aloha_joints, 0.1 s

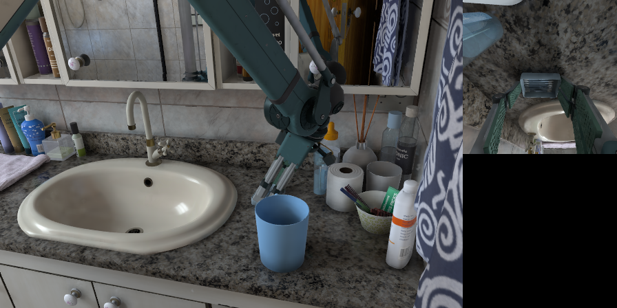R joints -28 49 139 24 101 -113, 722 498 840, -35 26 -90, -61 -80 0, 92. Torso joints 188. Camera 454 -359 1397, 17 88 -44, 97 -21 -6
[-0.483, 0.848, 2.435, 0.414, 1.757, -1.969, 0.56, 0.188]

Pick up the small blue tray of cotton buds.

[-0.483, 0.848, 2.434, 0.414, 1.757, -1.969, 0.54, 0.188]
